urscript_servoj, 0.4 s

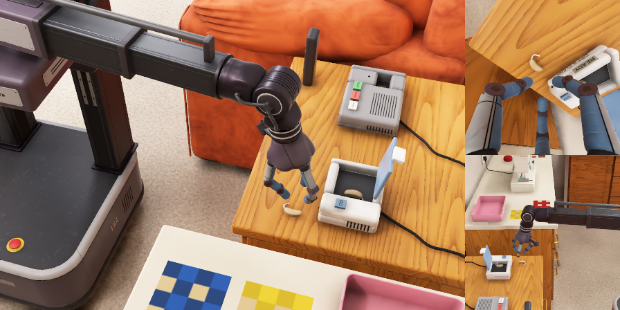R joints -82 163 160 0 -76 -28, 163 815 79, 3 24 -97, -35 91 21, 38, tips 0 -27 147, 24 13 147, -23 13 146. Torso joints 458. Camera 923 915 989, -65 -21 -73, -29 96 -1
servoj([-1.4319, 0.163, 0.160, 0.0024, -1.3298, -0.4884])
rq_move(187)
set_thumb([0.000, -0.027, 0.147])
set_index([0.024, 0.013, 0.147])
set_middle([-0.023, 0.013, 0.146])
set_torso([0.458])

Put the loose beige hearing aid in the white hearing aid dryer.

servoj([-1.4259, 0.189, 0.186, 0.0027, -1.5612, -0.6098])
rq_move(186)
set_middle([-0.023, 0.014, 0.147])
